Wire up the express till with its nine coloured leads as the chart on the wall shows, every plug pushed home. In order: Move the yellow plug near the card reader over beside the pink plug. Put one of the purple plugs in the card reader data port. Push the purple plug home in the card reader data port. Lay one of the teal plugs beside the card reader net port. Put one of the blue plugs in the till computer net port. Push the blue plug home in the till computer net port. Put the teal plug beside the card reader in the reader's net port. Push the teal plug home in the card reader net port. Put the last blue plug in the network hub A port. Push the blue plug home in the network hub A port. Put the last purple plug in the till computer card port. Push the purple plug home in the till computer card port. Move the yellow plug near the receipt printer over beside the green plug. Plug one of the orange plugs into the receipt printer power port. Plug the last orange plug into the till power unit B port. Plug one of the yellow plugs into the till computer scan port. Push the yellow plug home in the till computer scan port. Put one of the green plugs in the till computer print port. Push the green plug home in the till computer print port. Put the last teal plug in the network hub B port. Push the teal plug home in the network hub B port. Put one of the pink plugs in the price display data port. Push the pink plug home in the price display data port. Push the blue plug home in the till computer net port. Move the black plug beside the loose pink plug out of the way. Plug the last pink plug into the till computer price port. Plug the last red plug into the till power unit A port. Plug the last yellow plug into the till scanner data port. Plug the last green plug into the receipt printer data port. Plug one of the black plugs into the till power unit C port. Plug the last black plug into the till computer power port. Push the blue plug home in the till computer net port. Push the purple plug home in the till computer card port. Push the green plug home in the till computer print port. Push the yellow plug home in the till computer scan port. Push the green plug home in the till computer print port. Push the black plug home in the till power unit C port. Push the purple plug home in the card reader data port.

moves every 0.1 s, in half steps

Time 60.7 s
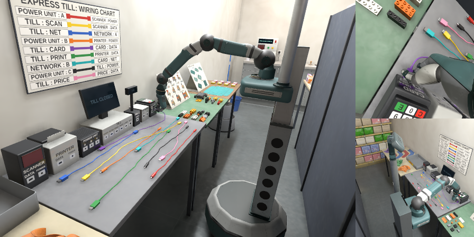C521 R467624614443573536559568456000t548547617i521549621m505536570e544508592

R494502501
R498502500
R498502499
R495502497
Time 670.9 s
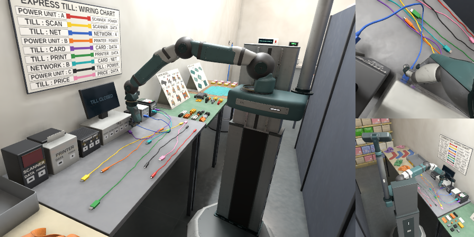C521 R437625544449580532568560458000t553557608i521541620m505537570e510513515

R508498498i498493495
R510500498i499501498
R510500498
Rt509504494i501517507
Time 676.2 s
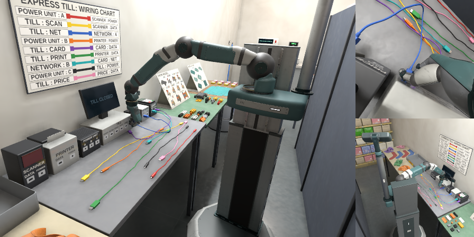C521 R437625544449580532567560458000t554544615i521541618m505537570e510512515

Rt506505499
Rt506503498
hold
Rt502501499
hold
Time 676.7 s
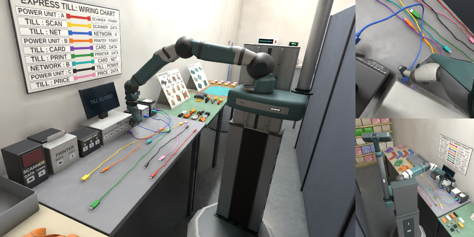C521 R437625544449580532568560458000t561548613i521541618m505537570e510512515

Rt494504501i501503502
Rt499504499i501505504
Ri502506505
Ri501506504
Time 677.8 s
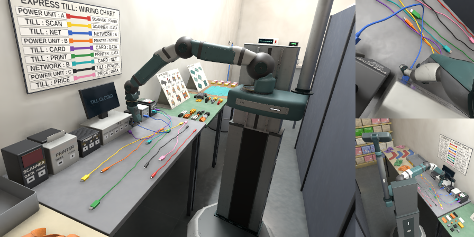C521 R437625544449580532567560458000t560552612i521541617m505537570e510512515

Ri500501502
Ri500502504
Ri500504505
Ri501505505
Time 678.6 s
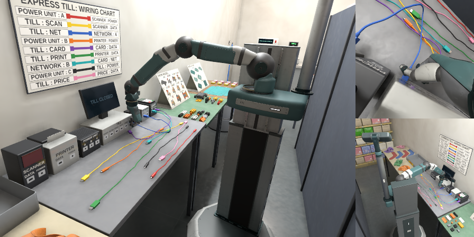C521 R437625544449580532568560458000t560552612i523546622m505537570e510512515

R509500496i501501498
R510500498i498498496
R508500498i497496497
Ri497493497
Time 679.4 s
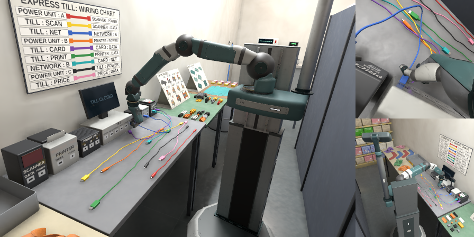C521 R439625543449580532567560458000t560552612i521542618m505537570e510510515

R503500503i500502501
R503500505
R501498506
R501500504
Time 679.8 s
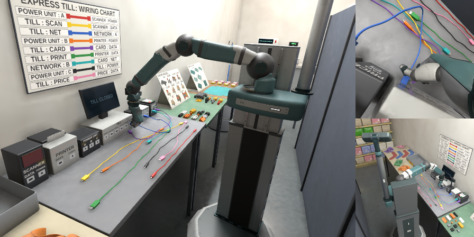C521 R439625544449580532568560458000t560552612i521545620m505537570e510510515

Ri499501499
hold
Ri499501499
Ri499501500
Ri500501501
R499498502i501501502
Ri502500503
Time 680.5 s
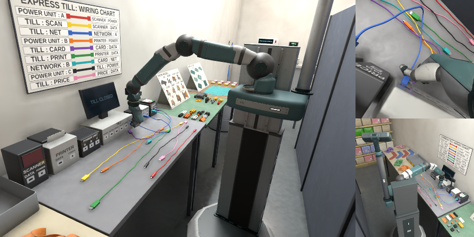C521 R439625544449580532568560458000t560552612i520546620m505537570e510510516

R497500503i502499502
Ri502498501
Ri501497498
Ri499496496
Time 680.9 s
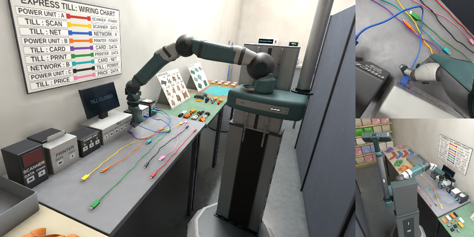C521 R439625544449580532568560458000t560552612i522546622m505537570e510511515

Ri498499497
Ri498500497
R499498504i498498496
R497498503i498497496
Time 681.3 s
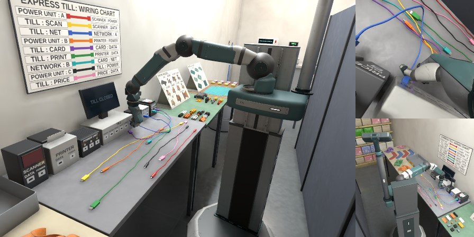C521 R439625544449580532568560458000t560552612i520546619m505537570e510511516

Ri499496498
R497498503i500496500
Ri501495501
Ri501494501
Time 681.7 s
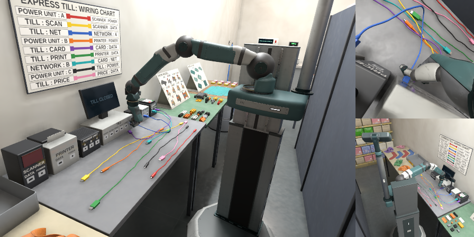C521 R438625545449580532568560458000t560552612i519544618m505537570e510511516

R499500502i501497501
Ri502500502
Ri502504501
R499498502i501507501
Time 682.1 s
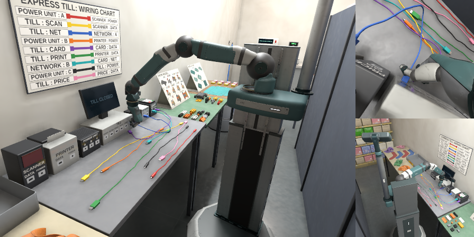C521 R438625544449580532568560458000t560552612i521542620m505537570e510512515

R498500500i499513502
R498500499i499513501
R499500496i497511500
R498500492i498500499
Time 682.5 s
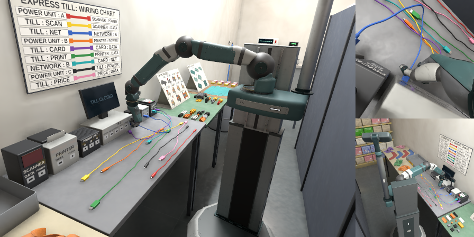C521 R438625544449580532567560458000t560552612i520555621m505537570e510512515

R498500492i500493499
Ri501490499
R500500498
Rt499500499
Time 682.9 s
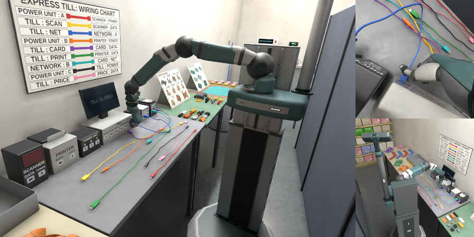C521 R437625543449580532567560458000t560552612i520548620m505537570e510512515

Rt500496499i500498500
Rt502492499
Rt502492499
Rt500503499
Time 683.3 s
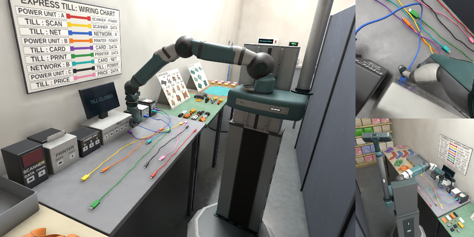C521 R437625543449580532568560458000t561547611i520545620m505537570e510512515

Rt499509498
hold
hold
hold
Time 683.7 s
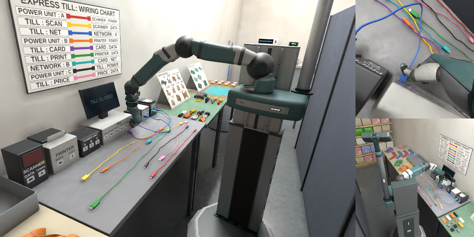C521 R437625543449580532568560458000t560554609i520545620m505537570e510512515

Rt491499504
Rt491499504
Rt491498504
Rt491496505
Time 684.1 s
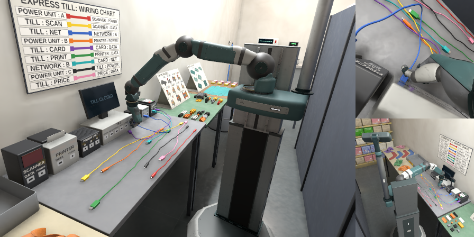C521 R438625543449580532568560457000t554554611i520545620m505537570e510512515

Rt491494505
Rt491494505
Rt491494505
Rt490495504
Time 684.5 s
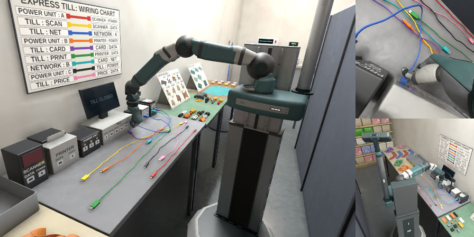C521 R438625544449580532567560457000t551550613i520545620m505537570e510511515

R493500496
hold
Rt492499503
Rt492501502
Ri501500499
Ri501501499
hold
Ri500501500
Ri499500501
Ri499497500
Ri499496499
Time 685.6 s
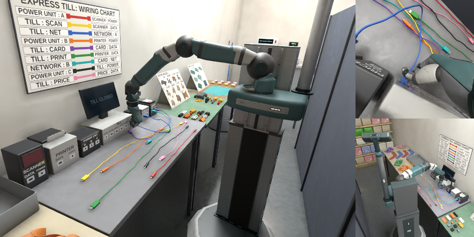C521 R438625544449580532567560457000t551550613i521546619m505537570e510511515

Ri500498500
Ri500501500
hold
Ri501503501
hold
Ri500501501
Rt497500501
Rt499500500
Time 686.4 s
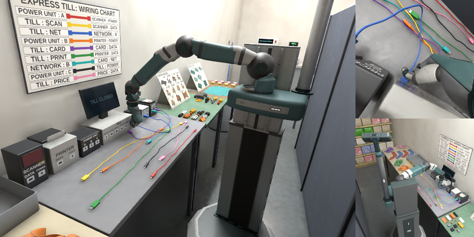C521 R438625544449580532567560457000t551550613i520546620m505537570e510511515

Ri500499499
Rt499500500
Rt500501500
Rt500501500
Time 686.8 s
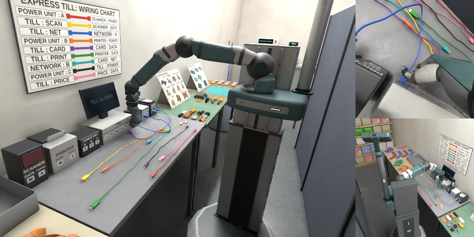C521 R438625543449580532568560458000t554551611i520545619m505537570e510512515

Rt500501500i500501501
Rt501501499
hold
hold
R501492498t510503494
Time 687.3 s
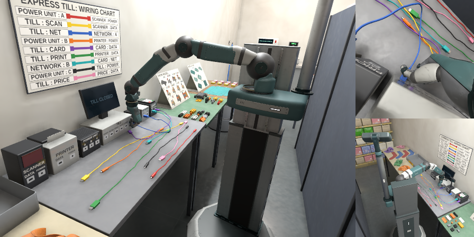C521 R437625543449580532568560458000t557552610i520546620m505537570e510512515

R505486497t510503494
R506482499t510503494
R506486499t504501497
R502490500t499500500
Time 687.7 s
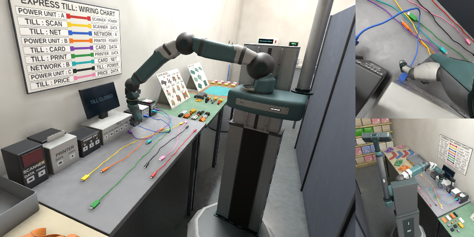C521 R438622542449580532567561458000t568555603i520546620m505537570e510508514

Rt497499502
hold
hold
R511496495
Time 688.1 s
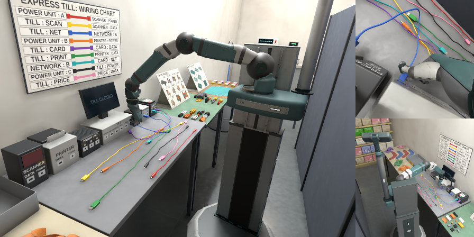C521 R438621542449580532568560458000t565554605i520546620m505537570e510508514

R520492489500502500500
R516490482500510500500
R502494477500518500500
R488498470500530500500
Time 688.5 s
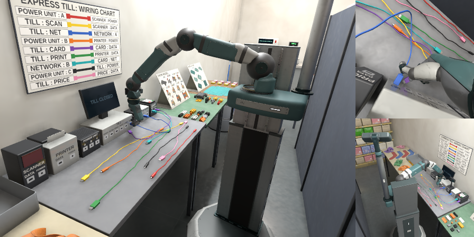C521 R441620538452580537563561451000t565554605i520546620m505537570e511504512

R483498463500538500500
R478498460500542500500
R478498460500542500500
R481500464500538500500
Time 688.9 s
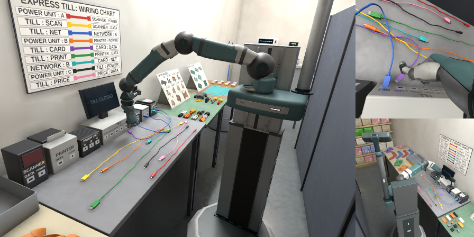C521 R436619530465580550545560434000t565554605i520546620m505537570e509507507

R484500469500532500500
R491500482500518500500
R497498495500506500500
hold
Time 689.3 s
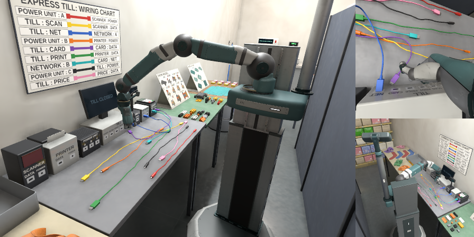C521 R435619527472580553537560429000t565554605i520546620m505537570e508510505

hold
Rt492499505
Rt488499508
Rt490499507
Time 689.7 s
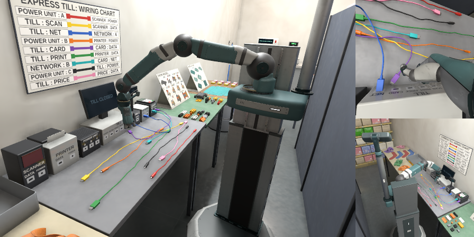C521 R435619527472580553537560430000t556553611i520546620m505537570e508510505

hold
Rt499501501
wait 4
Rt500502499
hold
hold
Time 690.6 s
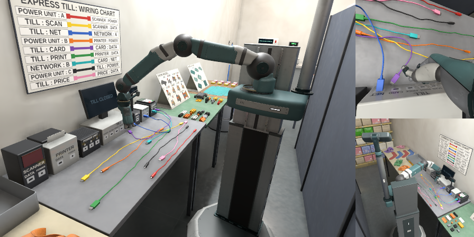C521 R435619527472580553537560430000t554555612i520546620m505537570e508510505

hold
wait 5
R497512513
R494526526
R491536537
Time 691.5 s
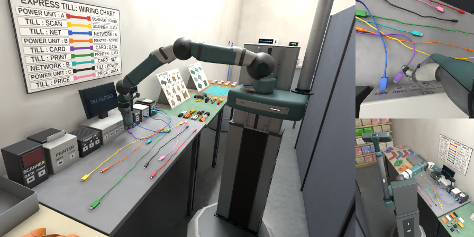C521 R435622530472580553537560429000t554555612i520546620m505537570e507513507

R489536540
R493536531
R497534519
R499530511
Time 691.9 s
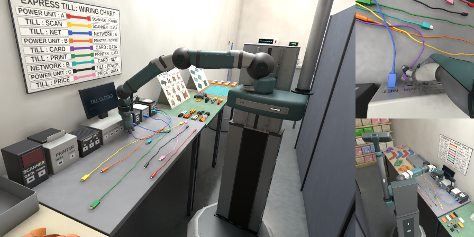C521 R433631537472580553537560429000t554555612i520546620m505537570e507524510

R499524504
hold
R500504500i500499499
Rt499499498
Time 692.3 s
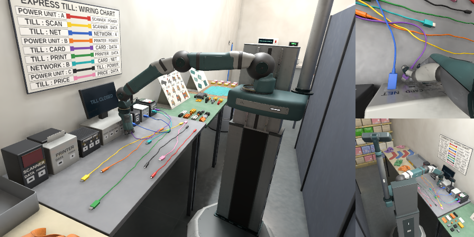C521 R433633537472580553537560430000t554555612i520545619m505537570e507528510

Rt501493500
Rt502489501
Rt501494502i500501501
R502500501t499505499
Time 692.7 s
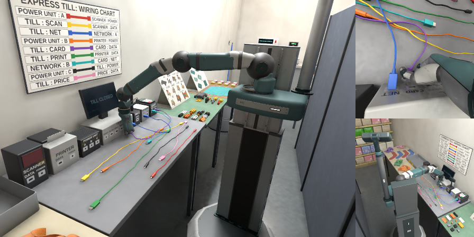C521 R433633537472580553537560430000t555547613i520545619m505537570e507528510

R505502503t499509497
hold
Rt499504499
Rt499504499
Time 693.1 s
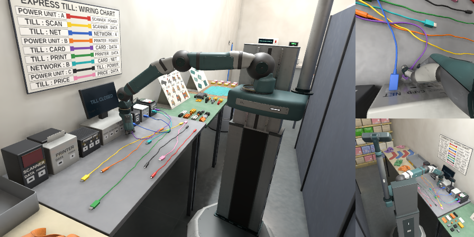C521 R433633538472580553537560430000t555553611i520545620m505537570e507527511

Rt499503499i500501500
Rt492501502
Rt492499503
Rt493498503
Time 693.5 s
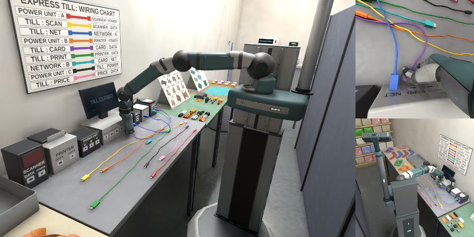C521 R434633538472580553538560429000t551553613i520546620m505537570e507527511

Rt495498502i500499500
Rt496497502
Rt497498502i500498500
Rt497499501
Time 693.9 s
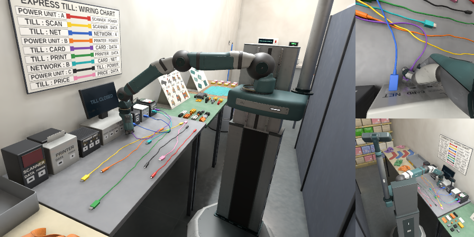C521 R434633538472580553537560429000t551551613i520545620m505537570e507527510

Rt497501501
Rt497502500i501501500
Rt497504499i501503500
Rt497505499
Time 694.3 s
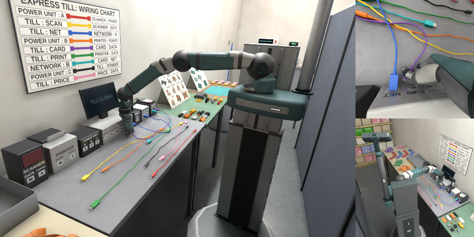C521 R433633538472580553537560429000t551552613i521545619m505537570e507527510

Rt497506499i500503500
hold
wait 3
Rt494499502i500497499
Rt494497503
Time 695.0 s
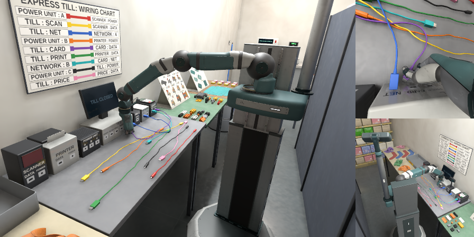C521 R433633538472580553538560430000t551553613i521547619m505537570e507527511

Rt494495503
Rt495495503i499497499
R498502500
Rt495499502
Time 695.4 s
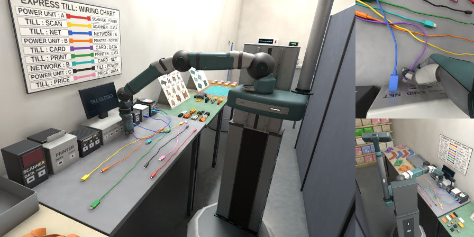C521 R434633538472580553538560429000t550549614i520543618m505537570e507527510

R498498499t496502501i500500501
R501490496t496505499i500501501
R504478493t496507498i501503502
R507466494500496500500
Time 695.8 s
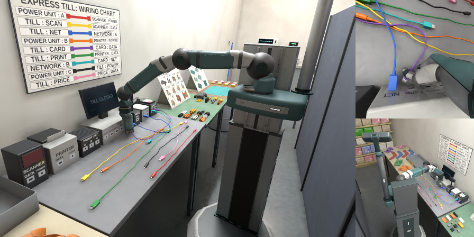C521 R434631537472580553537560430000t549552613i520544619m505537570e507524510

R506456500500492500500
R513452509500482502500t493502501i500500499
R518454514501474504500t493501501i500499499
R518464516501472504500t494501502
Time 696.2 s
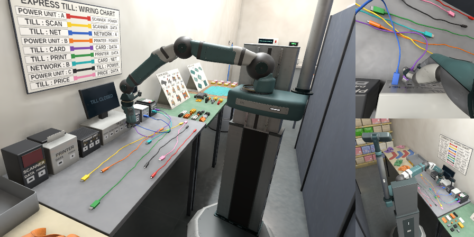C521 R436622538464579550545561435000t549552613i520545619m505537570e509510511

R516478515503470503500t494500501i500499499
R514492515503468503500
R512500516503466505500t494500502i500499500
R513502517503466505500t495501501
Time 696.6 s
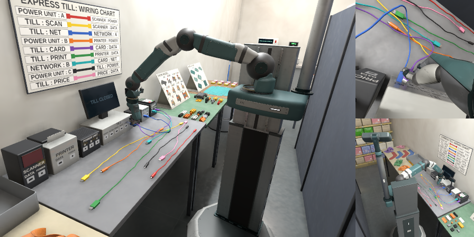C521 R439619541452577542555564446000t549551614i520544618m505537570e511503513

R510502516503470503500
R505508511502478501500
R498512509502488501500
hold
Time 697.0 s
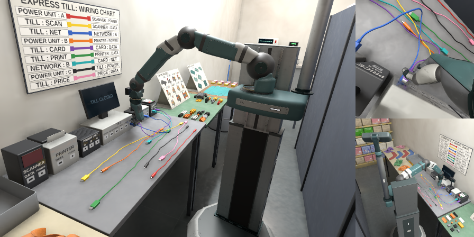C521 R440620543442575533563566460000t549551614i520543619m505537570e512502515

hold
hold
R500504500t495502500i501503501
R500510502t496502500
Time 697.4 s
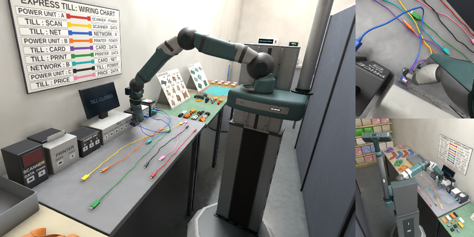C521 R439621544442575533563567460000t549551614i520544619m505537570e512503515

R500510502t496502501
R500508500i501503501
R500508500i500502501
R500510500
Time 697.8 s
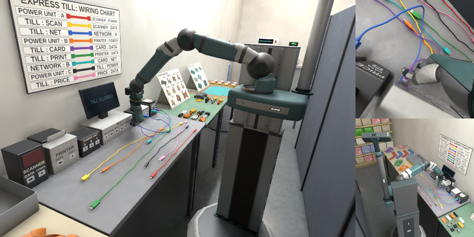C521 R439622544442574533563567460000t550550614i521545619m505537570e512504515

R499512502
R499512502
R500512500
R500510500
hold
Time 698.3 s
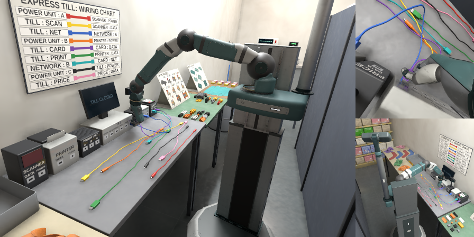C521 R439623544442574533563567460000t550550615i520543618m505537570e511505515

hold
R500506500
R500502500
R502498500
R501496498
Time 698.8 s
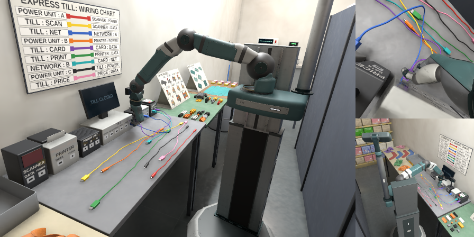C521 R439622544442575533563567460000t550550615i520544619m505537570e512504515

hold
hold
hold
R500502500
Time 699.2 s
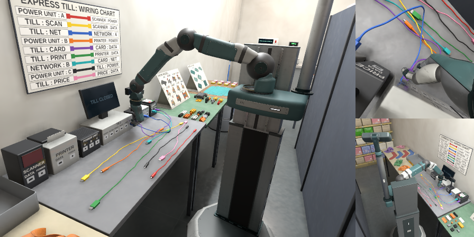C521 R440622544442575533563567460000t550550614i520546619m505537570e512504515

R498506500
R498508500t497501500
R498508500
R498510500
